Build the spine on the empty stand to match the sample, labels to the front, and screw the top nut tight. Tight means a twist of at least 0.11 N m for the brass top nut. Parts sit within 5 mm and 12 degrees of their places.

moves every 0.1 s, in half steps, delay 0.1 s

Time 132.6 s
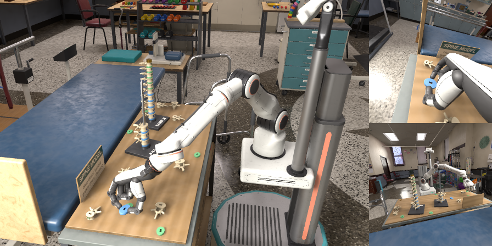C528 R444700479485595471414501550014t524540654i525590656m509562591r486559581l469559574e558611553

R487410592500502490500
R489414596500502490500m500502498r500502499
R494416597501500491500
R497416599500498493500
R500416602500496493500
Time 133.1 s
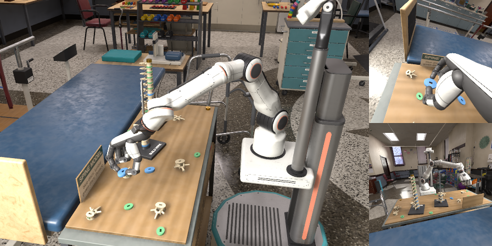C528 R442679502492595471414508551015t524540654i525590656m509564589r486561580l469559572e562602565

R503418601500496493500
R504418597499496494500
R504416600498496499500
R508416598497494500500
R510414594497494500500
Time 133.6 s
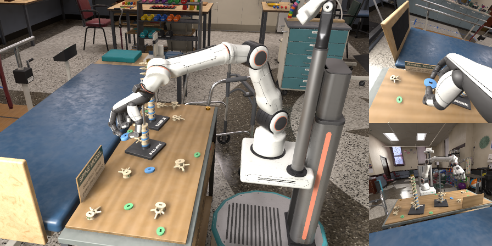C528 R443655531497595469412512547015t524540654i525590656m509564589r486561580l469559572e572593582

R514408589498494503500
R518406587496496505500
R522406588497496508500
R525410588497496508500
R529414593497496508500
